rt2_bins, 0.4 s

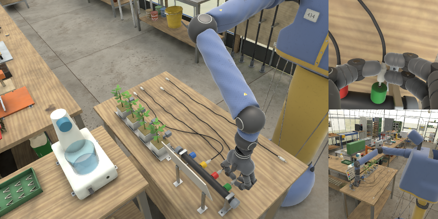R 778 149 932, 1 0 -100, -12 99 0, 3, tips 0 -14 158, 15 11 160, -15 12 161. Base. Camera 1276 453 1849, -38 -63 -67, -81 58 -8

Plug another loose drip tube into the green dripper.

0 133 128 128 128 127 128 254 128 128 128 128 128 128 128 128 128 128 128 128
